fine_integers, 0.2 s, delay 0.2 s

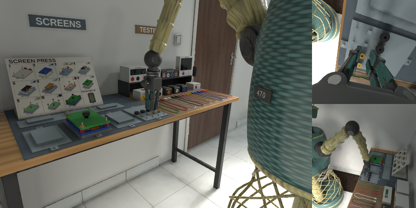R 402 -559 47, 0 0 -100, 57 -82 0, 24. Base. Camera 487 412 349, -10 -95 -29, -99 10 3
40175,-55912,4718,-29954,-9457,-79,2360,0,0,0

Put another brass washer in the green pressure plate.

39192,-56247,4570,-29960,-9475,33,2360,-4,1,-1
